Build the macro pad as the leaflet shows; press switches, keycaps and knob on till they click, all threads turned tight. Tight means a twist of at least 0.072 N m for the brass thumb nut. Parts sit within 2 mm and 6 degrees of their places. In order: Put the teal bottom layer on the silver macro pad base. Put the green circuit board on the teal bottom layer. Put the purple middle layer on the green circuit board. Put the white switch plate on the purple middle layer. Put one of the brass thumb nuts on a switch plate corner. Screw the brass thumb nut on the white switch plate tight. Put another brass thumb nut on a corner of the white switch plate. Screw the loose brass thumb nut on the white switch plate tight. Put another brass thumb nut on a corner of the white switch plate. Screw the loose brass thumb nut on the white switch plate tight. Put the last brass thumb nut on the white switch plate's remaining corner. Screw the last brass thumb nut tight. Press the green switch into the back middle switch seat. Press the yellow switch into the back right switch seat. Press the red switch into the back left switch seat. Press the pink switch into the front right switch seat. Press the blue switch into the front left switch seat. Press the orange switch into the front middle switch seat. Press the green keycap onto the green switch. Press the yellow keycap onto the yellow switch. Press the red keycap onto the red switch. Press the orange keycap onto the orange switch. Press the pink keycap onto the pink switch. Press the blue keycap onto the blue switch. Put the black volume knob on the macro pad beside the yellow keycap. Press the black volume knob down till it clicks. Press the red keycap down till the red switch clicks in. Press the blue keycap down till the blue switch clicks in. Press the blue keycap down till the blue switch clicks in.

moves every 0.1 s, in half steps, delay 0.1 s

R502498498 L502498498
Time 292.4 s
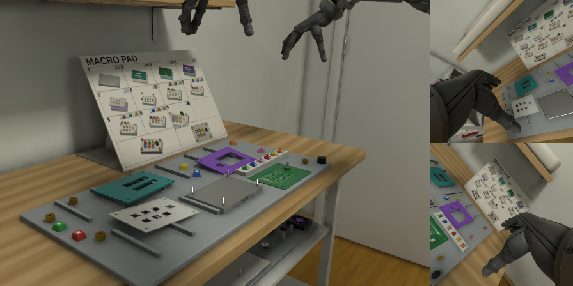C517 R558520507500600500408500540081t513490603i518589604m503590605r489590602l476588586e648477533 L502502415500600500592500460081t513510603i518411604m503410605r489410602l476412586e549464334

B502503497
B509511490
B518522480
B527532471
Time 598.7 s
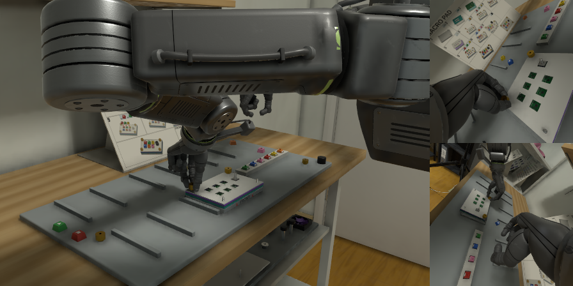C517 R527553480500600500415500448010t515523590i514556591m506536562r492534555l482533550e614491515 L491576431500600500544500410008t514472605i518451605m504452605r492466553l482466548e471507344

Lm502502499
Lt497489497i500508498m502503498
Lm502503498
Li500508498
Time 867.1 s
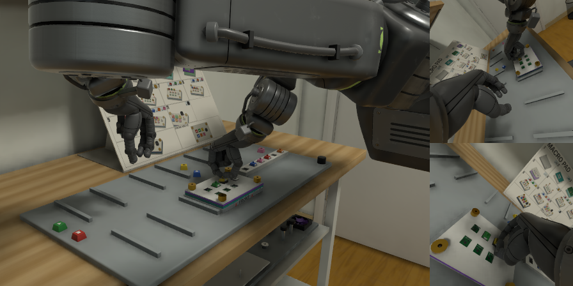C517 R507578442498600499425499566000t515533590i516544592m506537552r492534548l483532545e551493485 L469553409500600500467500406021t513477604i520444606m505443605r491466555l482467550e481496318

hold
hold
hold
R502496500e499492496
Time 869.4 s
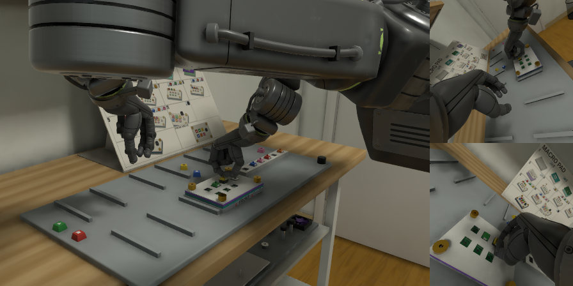C517 R507577442494600498426497567000t515532590i516544592m506537552r492534548l483532545e552491484 L469553409500600500467500406021t513477604i520444606m505443605r491466555l482467550e481497318

R502506500
hold
R502498500
hold
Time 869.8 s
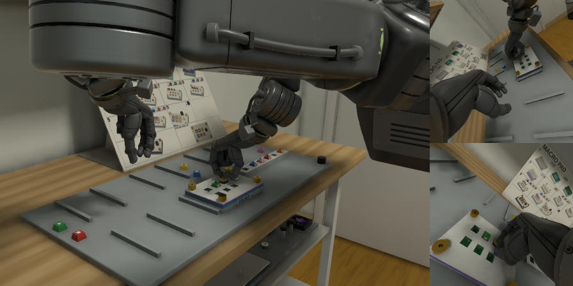C517 R507578442494600498426496567000t515532590i516544592m506537552r492534548l483532545e551492484 L469553409500600500467500406021t513477604i520444606m505443605r491466555l482467550e481497318

hold
hold
hold
hold
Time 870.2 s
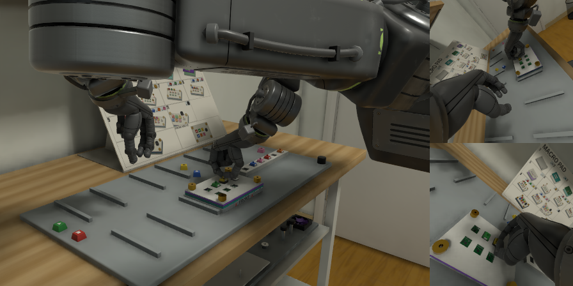C517 R507577442494600498426497567000t515532590i516544592m506537552r492534548l483532545e551492484 L469553409500600500467500406021t513477604i520444606m505443605r491466555l482467550e481497318

R504500501
R504504501
hold
R502504500
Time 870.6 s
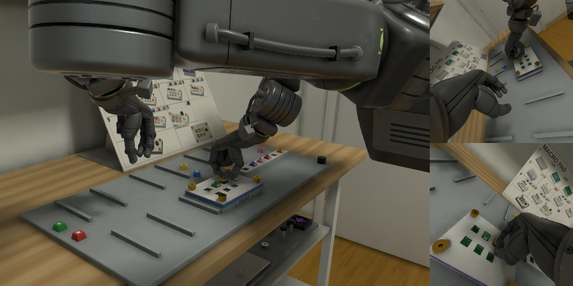C517 R507578442494600498426496567000t515532590i516544592m506537552r492534548l483532545e551492484 L469553409500600500467500406021t513477604i520444606m505443605r491466555l482467550e481497318

R502498500
hold
R504498499
hold
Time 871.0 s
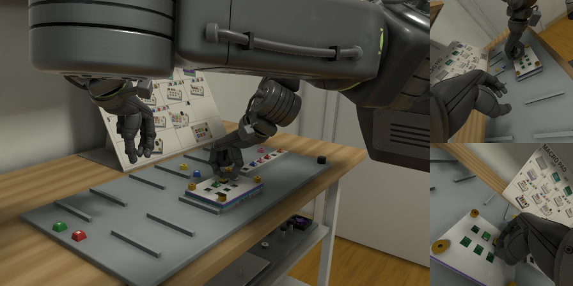C517 R507577442494600498426497567000t515532590i516544592m506537552r492534548l483532545e551492485 L469554409500600500467500406021t513477604i520444606m505443605r491466555l482467550e481497318

hold
hold
R502496500
R502492500
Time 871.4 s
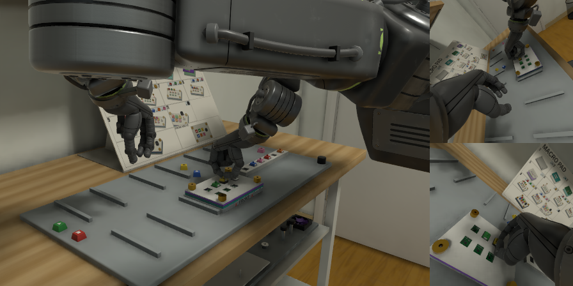C517 R507577442494600498426497567000t515532590i516544592m506537552r492534548l483532545e551492485 L469553409500600500467500406021t513477604i520444606m505443605r491466555l482467550e481497318

hold
hold
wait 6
R504498501502498502500
R504498501503496505500
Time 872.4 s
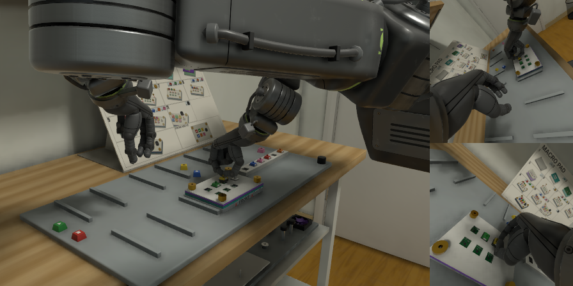C517 R507577442494600498426497567000t515532590i516544592m506537552r492534548l483532545e552491485 L469553409500600500467500406021t513477604i520444606m505443605r491466555l482467550e481497318

R504498501505494507500
R504500501507494507500
R502500500507494507500
hold
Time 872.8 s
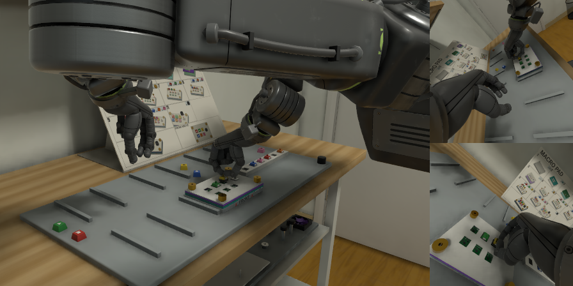C517 R507576442491600500424493564000t515532590i516544592m506537552r492534548l483532545e552491484 L469553409500600500467500406021t513477604i520444606m505443605r491466555l482467550e481497318

R502502500
R504504501
R504506501
R502506500
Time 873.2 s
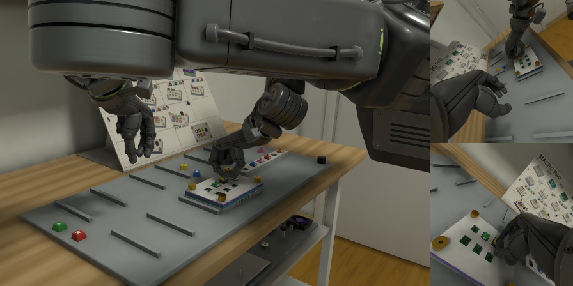C517 R507577442489599502423490563000t515532590i516544592m506537552r492534548l483532545e551492484 L469553409500600500467500406021t513477604i520444606m505443605r491466555l482467550e481497318

hold
R502502500
hold
hold
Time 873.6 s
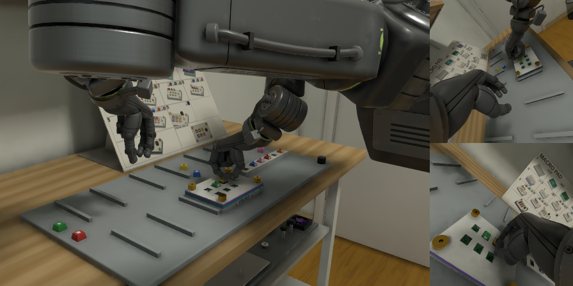C517 R507578442489599502423490563000t515532590i516544592m506537552r492534548l483532545e551493484 L469553409500600500467500406021t513477604i520444606m505443605r491466555l482467550e481497318

R502502500
R502504500
R502508500
R502510500
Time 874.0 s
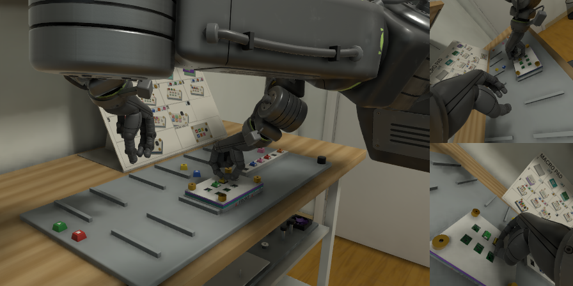C517 R507578442489599502423490563000t515532590i516544592m506537552r492534548l483532545e551493484 L469553409500600500467500406021t513477604i520444606m505443605r491466555l482467550e481497318

R502512500
R504516501l499500501
R504516501
hold
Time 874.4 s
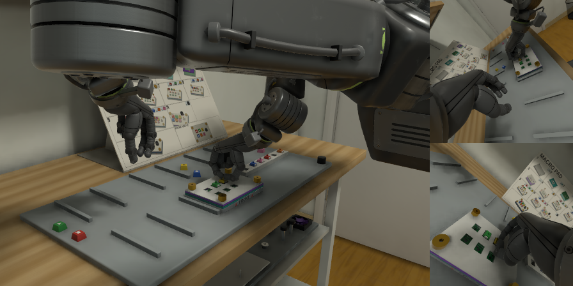C517 R507579442488599502423489563000t515532589i516544591m506537552r492534548l483532545e551493484 L469553409500600500467500406021t513477604i520444606m505443605r491466555l482467550e481496318

hold
R502508500t501505498i501495498
R502504500t500502500i500498500
R502500500t500499500i500501500
R502496500t500499500
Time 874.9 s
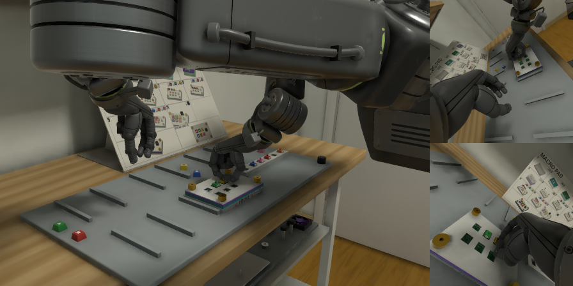C517 R507579442488599502423490563000t515532588i516544590m506537552r492534548l482532546e551494484 L469554409500600500467500406021t513477604i520444606m505443605r491466555l482467550e481497319

Rt500498500i500502500
R504494501t500497500i500503500
R504486499i499505500m500500502r500500501l500500501e502484500
R506474503t500498501i499505501m500500505e506476501
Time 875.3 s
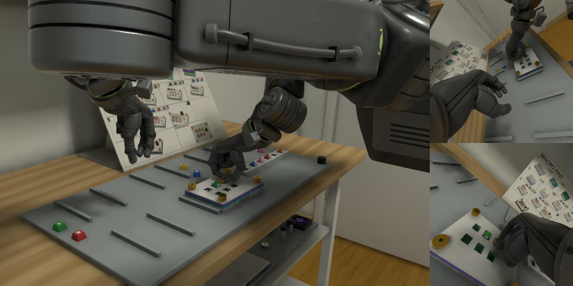C517 R507578442489599502423490563000t515529588i516547590m506537552r492534548l482532546e551493484 L469553409500600500467500406021t513477604i520444606m505443605r491466555l482467550e481497318

R517464520500500498500t500499502m500499507r499500504e521466516
R528460544498500498500t500499502m500499506r500499504l501500501e542460537
R547470572499500496500t500499501m500500505l501500501e564462559
R559482593499500494500i500501500r500500502l501500501e580468571
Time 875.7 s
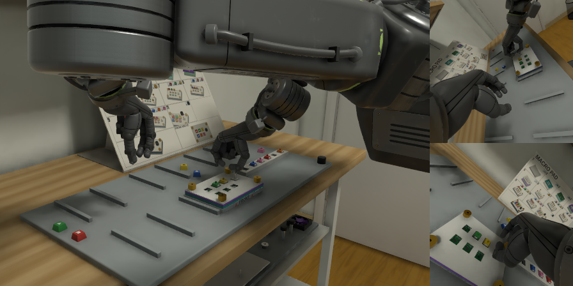C517 R509573446489599502423491563003t515528590i515551591m506536560r492534552l482532547e554488487 L469554409500600500467500406021t513477604i520444606m505443605r491466555l482467550e481497318

R567494605500498492500r500500502l500500501e593474575
R569498607500498492500l500500501e602478573
R569500607500500492500r500500502
R569498607499500494500l500500501e632508575
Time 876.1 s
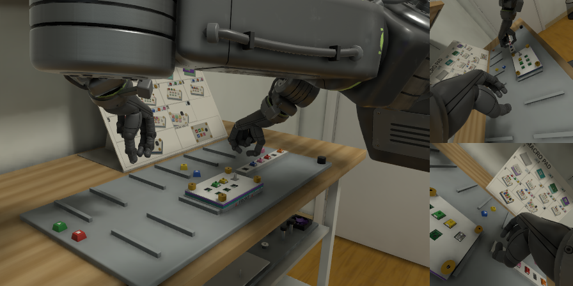C517 R520571464493600501422494562005t515527590i515552591m506537562r492534554l482532548e569483499 L469553409500600500467500406021t513477604i520444606m505443605r491466555l482467550e481497318

R569500607500500492500e652534577
R569502605l500501501e666556569
R559510593499500494500e647564549
R549518575e615562529
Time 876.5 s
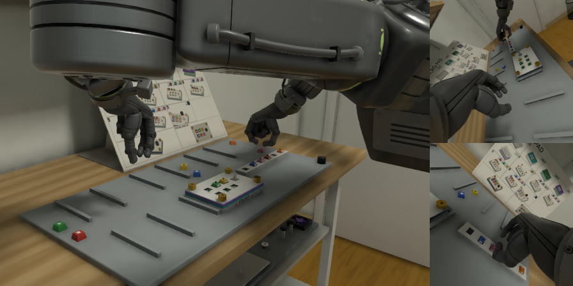C517 R532572482497600500422498562005t515527590i515552591m506537562r492534555l482532549e594487512 L469553409500600500467500406021t513477604i520444606m505443605r491466555l482467550e481497318

R530526545501500496500l500500501e568556515
R516528522e531542508
R505520505e506526503
R502510500
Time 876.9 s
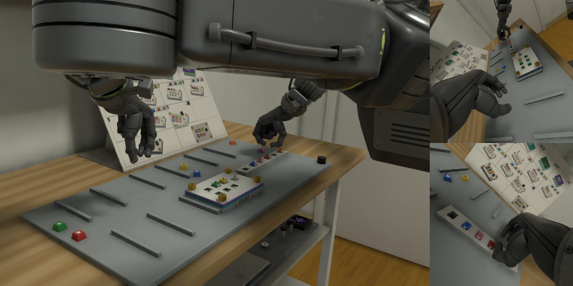C517 R537576490500600500422500562005t515527590i515552591m506537562r492534555l482532550e610497516 L469553409500600500467500406021t513477604i520444606m505443605r491466555l482467550e481497318

hold
hold
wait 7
R502512500e502514502
R500524500e505532505
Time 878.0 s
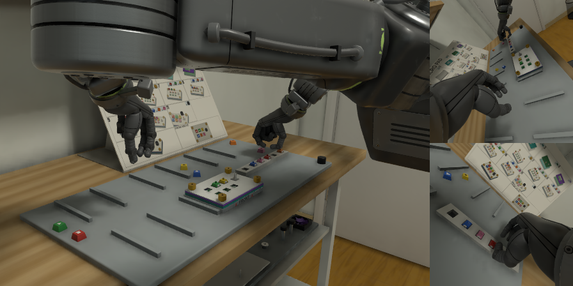C517 R537577490500600500422499562005t515527590i515552591m506537562r492534555l482532550e610498516 L469553409500600500467500406021t513477604i520444606m505443605r491466555l482467550e481497318

R500528500e502540502
R502522500e502534500
R502514500
R502504500500498500500
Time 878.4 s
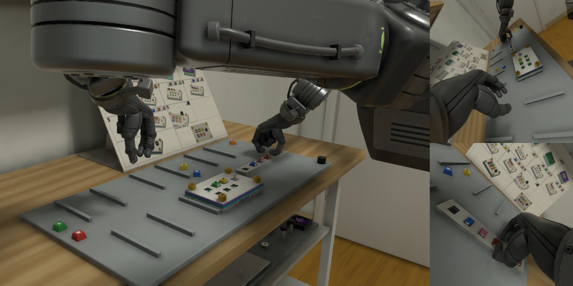C517 R537581490500600500422500562005t515527590i515552591m506537562r492534555l482532550e610503516 L469554409500600500467500406021t513477604i520444606m505443605r491466555l482467550e481497318

hold
hold
hold
Rt500502500i500498500
Rt500504500i500495500
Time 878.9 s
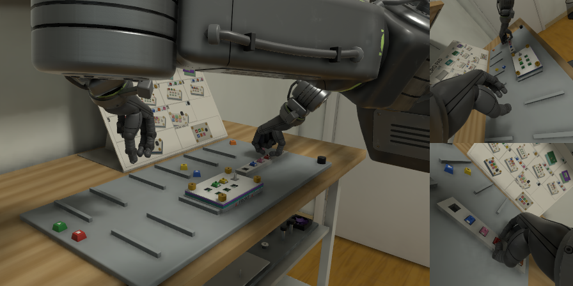C517 R537581490500600500421500561005t515527590i515552591m506537562r492534555l482532550e611504516 L469553409500600500467500406021t513477604i520444606m505443605r491466555l482467550e481497318

hold
Rt500503500i501495500
Rt500503500i501495500
Ri501495500
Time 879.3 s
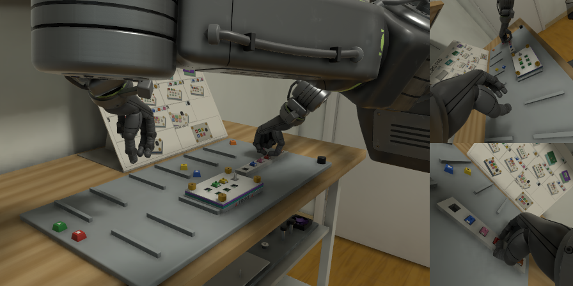C517 R537581490500600500421500561000t515531590i516547592m506537562r492534555l482532550e611504516 L469553409500600500467500406021t513477604i520444606m505443605r491466555l482467550e481497318

Rt500503500
R502500498t500499500i500499500
Rt500502498i500497498l500501499
Rt500503497i500496497m500500498r500500498l501500498
Rt501504498m500500497
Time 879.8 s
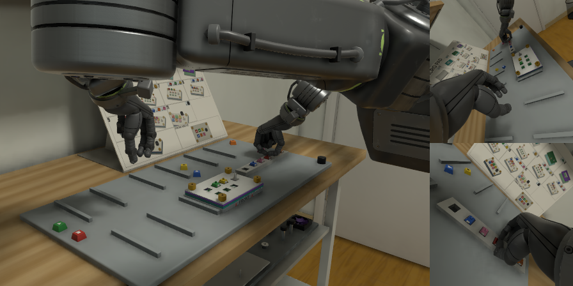C517 R537581490500600500421500561000t514532590i516544592m506537562r492534555l482533550e611504516 L469553409500600500467500406021t513477604i520444606m505443605r491466555l482467550e481497318

Rt501505498i501496498r500500497l501500498
Ri501495498m500500497l500500498
Rt501506497i501494497r500500498l500500498
Rt501507497m500500497r500500498l500500498
